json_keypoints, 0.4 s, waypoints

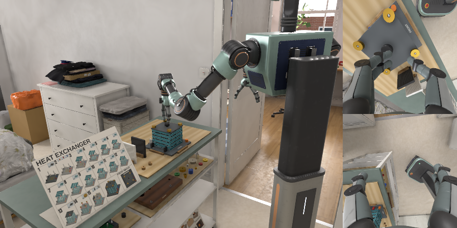R 584 -168 226, -1 -1 -100, -83 -56 1, 126, tips 0 -80 143, 12 78 144, -12 79 144. L 484 425 201, 0 0 -100, -100 7 0, 32, tips 0 25 145, 12 -24 147, -12 -24 146. Base. Camera -940 847 759, 90 -28 -33, -31 -95 -3
{"right": {"points": [584.7, -167.8, 346.4, 644.4, -127.5, 225.7, 523.2, -209.2, 227.0], "thumb": [0.0, -79.9, 142.7], "index": [11.5, 78.5, 143.9], "middle": [-11.5, 78.8, 143.9]}, "left": {"points": [483.9, 424.8, 320.8, 457.8, 426.4, 200.9, 509.6, 423.0, 200.8], "thumb": [0.0, 25.0, 145.0], "index": [11.5, -24.2, 146.9], "middle": [-11.5, -24.0, 146.1]}, "base": [0.0, 0.0, 0.000]}

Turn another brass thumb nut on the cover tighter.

{"right": {"points": [583.8, -167.7, 346.5, 643.5, -127.3, 225.9, 522.4, -209.0, 227.1], "thumb": [0.0, -79.0, 143.0], "index": [11.5, 78.8, 143.7], "middle": [-11.5, 79.1, 143.7]}, "left": {"points": [518.1, 417.3, 319.5, 500.6, 398.6, 199.5, 535.4, 437.0, 199.6], "thumb": [0.0, 25.4, 144.9], "index": [11.5, -23.6, 146.3], "middle": [-11.5, -24.0, 146.0]}, "base": [0.0, 0.1, 0.000]}
